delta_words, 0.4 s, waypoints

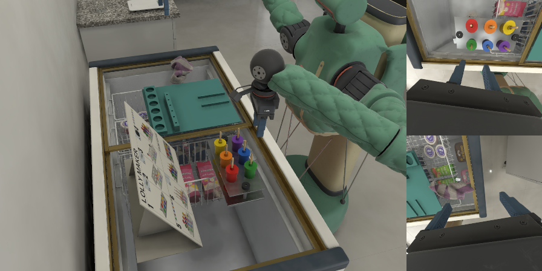R -189 633 1605, 0 100 0, -32 0 95, 110. L 165 665 772, 0 100 0, -7 0 100, 40. Base. Camera 906, 0 67 74, 100 0 0

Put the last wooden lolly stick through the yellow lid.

done
